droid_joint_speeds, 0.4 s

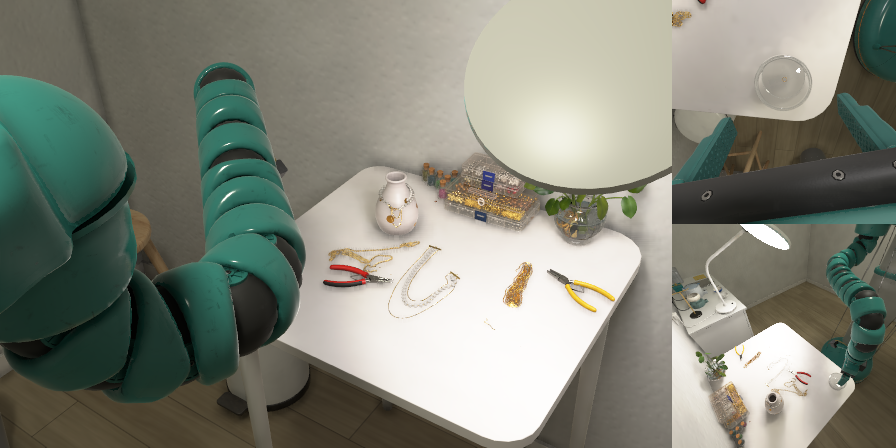R joints 17 28 -33 4 -5 -35 118, 639 150 131, 0 0 -100, -94 -34 0, 100. Torso joints 615. Camera -101 -640 819, 66 52 -54, 59 -81 -6

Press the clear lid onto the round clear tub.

done
